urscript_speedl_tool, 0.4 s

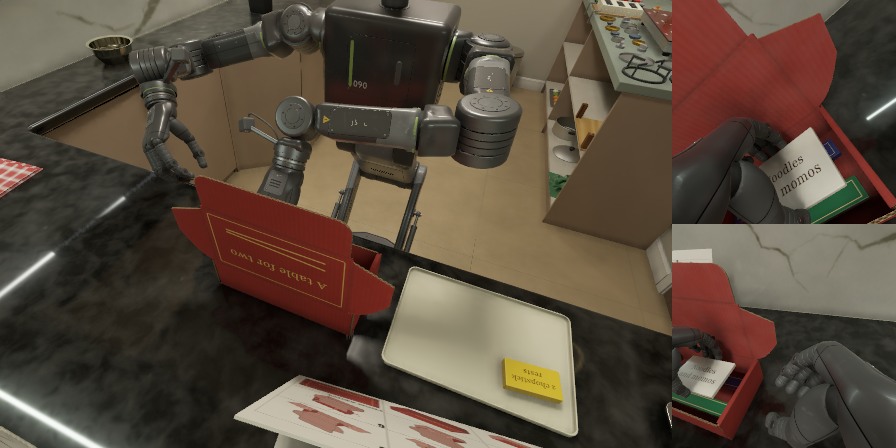R -266 447 595, 60 76 -24, -37 0 -93, 30, tips 15 25 124, 22 69 125, 4 69 125, -12 70 121, -28 72 109. L -103 514 484, 0 100 0, 39 0 92, 74, tips 15 -3 124, 21 -92 125, 3 -92 125, -13 -91 122, -28 -90 109. Base. Camera 621, 3 71 71, 100 -4 0

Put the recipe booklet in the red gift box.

speedl(in_tool([0.000, 0.000, 0.000, 0.00, 0.00, 0.00]), a=5) # right
rq_move(177) # right
set_thumb([0.000, 0.000, 0.000]) # right
set_index([0.000, 0.000, 0.000]) # right
set_middle([0.000, 0.000, 0.000]) # right
set_ring([0.000, 0.000, 0.000]) # right
set_little([0.000, 0.000, 0.000]) # right
speedl(in_tool([0.001, 0.002, 0.038, 0.00, 0.00, 0.00]), a=5) # left
rq_move(98) # left
set_thumb([0.000, 0.000, 0.000]) # left
set_index([0.000, 0.000, 0.000]) # left
set_middle([0.000, 0.000, 0.000]) # left
set_ring([0.000, 0.000, 0.000]) # left
set_little([0.000, 0.000, 0.000]) # left
set_base([0.000, 0.000, 0.000])
